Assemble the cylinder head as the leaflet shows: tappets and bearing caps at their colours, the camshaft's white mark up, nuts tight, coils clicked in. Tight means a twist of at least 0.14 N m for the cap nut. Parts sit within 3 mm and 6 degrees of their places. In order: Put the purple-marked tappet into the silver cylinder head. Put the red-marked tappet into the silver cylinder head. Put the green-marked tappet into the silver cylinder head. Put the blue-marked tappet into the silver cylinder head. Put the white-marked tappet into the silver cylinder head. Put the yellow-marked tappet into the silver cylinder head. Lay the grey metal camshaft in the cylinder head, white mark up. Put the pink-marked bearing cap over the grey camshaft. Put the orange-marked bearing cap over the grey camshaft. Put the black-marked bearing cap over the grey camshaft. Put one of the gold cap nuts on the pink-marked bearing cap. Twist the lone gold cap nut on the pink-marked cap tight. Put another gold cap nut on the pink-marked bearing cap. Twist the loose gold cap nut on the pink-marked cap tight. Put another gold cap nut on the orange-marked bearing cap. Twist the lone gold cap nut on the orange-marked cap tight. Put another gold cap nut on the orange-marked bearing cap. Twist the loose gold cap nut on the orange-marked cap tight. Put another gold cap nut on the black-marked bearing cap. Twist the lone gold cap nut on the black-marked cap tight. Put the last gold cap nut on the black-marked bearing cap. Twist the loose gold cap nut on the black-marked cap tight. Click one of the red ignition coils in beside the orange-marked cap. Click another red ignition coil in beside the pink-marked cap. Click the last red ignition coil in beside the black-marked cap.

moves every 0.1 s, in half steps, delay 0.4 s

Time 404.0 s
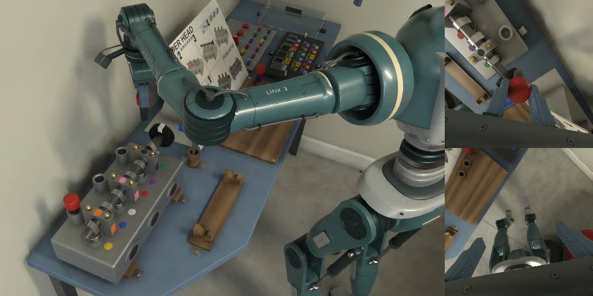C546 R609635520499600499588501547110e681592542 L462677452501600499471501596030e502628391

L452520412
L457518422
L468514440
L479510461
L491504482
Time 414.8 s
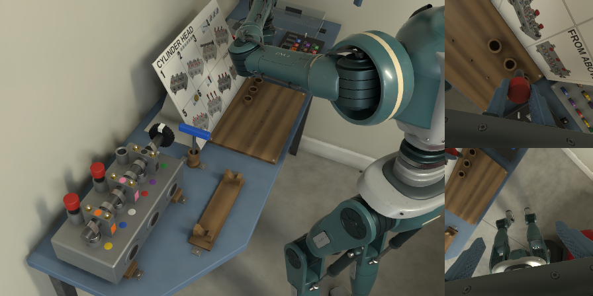C546 R609635520499600499588501547110e681592542 L540707546500600499471500596030e524652473

L434460420e453472421
L434460420
L435460423
L436460421
L434460420
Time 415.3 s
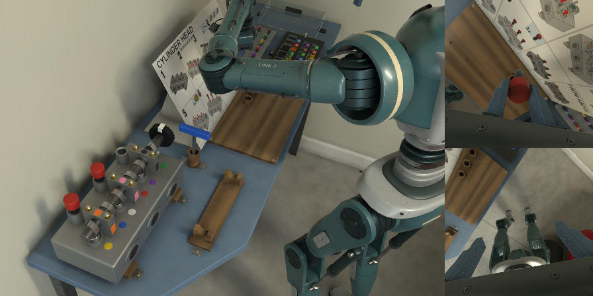C546 R609635520499600499588501547110e681592543 L522696524500600499471501596030e507649452

L434464420
L432468420
L432474420
L431478417
L431484417
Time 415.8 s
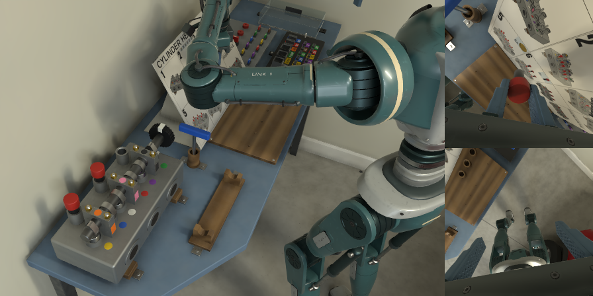C546 R609635520499600499588501547110e681592542 L505685503500600499471501596030e499642430

L431490417
L431496417
L431500417
L430506415
L430512415
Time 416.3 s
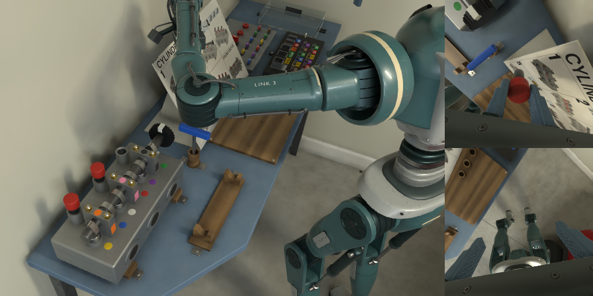C546 R609635520499600499588501547110e681592542 L487679482501600499471501596030e498635409

L431518417
L432522420
L437522424
L445520433
L460514450
